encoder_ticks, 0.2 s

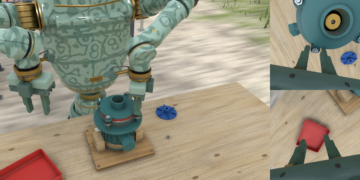R joints 117 53 -102 110 -113 108 -127, 456 -253 243, -1 0 -100, 53 85 -1, 42. L joints 124 10 -123 86 141 -79 144, 510 47 201, 1 0 -100, -86 51 -1, 26. Torso joints 311. Base. Camera 1072 -221 720, -74 34 -58, 39 92 4
3380,2652,882,3302,763,3282,600,42,3456,2167,653,3030,3650,1153,3690,26,311,0,0,2048

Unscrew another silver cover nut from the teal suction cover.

3380,2652,883,3302,763,3282,600,42,3455,2169,655,3033,3647,1151,3681,26,310,0,0,2048
